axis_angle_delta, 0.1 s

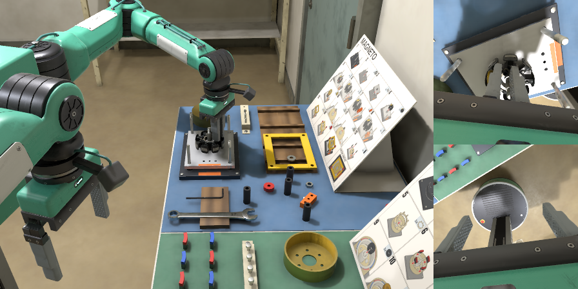R 403 -130 284, 0 0 -100, 0 -100 0, 110. L 398 495 64, 1 0 -100, -22 -98 0, 13. Base. Camera 730 -471 731, -27 78 -57, 95 31 -2

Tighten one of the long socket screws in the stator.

right position: 0.0 0.0 0.0; rotation: 1.00 0.10 -0.01 0.1
left position: 0.0 0.1 0.0; rotation: 0.00 0.00 1.00 29.5; gripper: 2.2
base: 0.0 0.0 0.0
